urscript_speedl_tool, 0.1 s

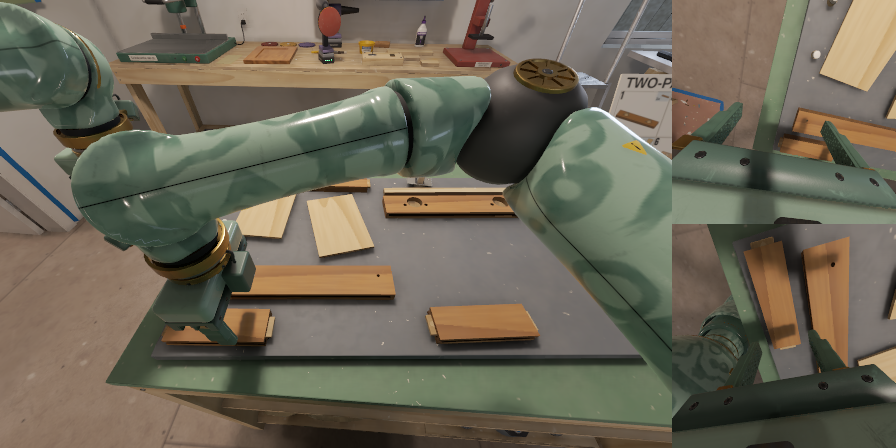R -139 326 147, 0 100 1, 1 -1 100, 66. L -280 276 276, 0 100 0, 100 0 0, 110. Base. Head 0 47. Camera 416, 0 73 69, 100 0 0

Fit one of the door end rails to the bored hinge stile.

speedl(in_tool([-0.004, -0.004, 0.032, 0.00, 0.00, 0.00]), a=5) # right
rq_move(103) # right
speedl(in_tool([0.000, 0.000, 0.000, 0.00, 0.00, 0.00]), a=5) # left
rq_move(0) # left
set_base([0.000, 0.000, 0.00])
set_head([0.00, 0.00])
